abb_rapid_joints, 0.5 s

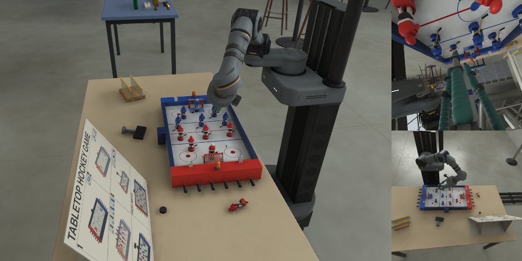R joints 9 -67 51 80 -56 115 -86, 422 137 116, -9 -73 -68, 90 23 -36, 42. Torso joints 709. Base. Camera 728 1236 739, -17 -82 -55, -98 19 1
MoveAbsJ [9.2,-67.4,50.7,79.8,-56.0,115.0,-86.3], vmax, fine, tool0;
g_MoveTo 41.6;
Set_torso [708.9];
Set_base [0.0,0.0,0.0];

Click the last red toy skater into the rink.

MoveAbsJ [6.1,-64.1,45.8,81.1,-59.5,120.6,-90.7], vmax, fine, tool0;
